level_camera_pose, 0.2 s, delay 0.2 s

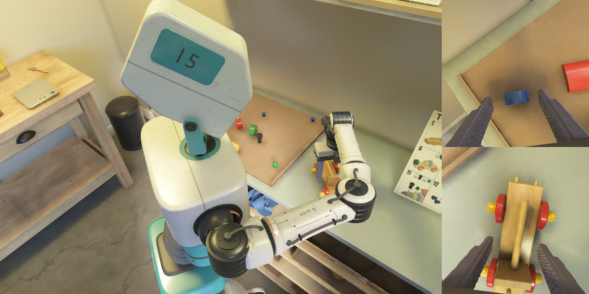R 279 943 749, 1 100 0, 100 -1 8, 74. L -134 911 1348, 32 94 11, 31 0 -95, 74. Base. Camera 987, -8 70 71, 99 12 0
R570736437501600500600499508074 L467728587532594511531500405074 B500500500

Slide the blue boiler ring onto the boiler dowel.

R570728434499597523600499507074 L469737587
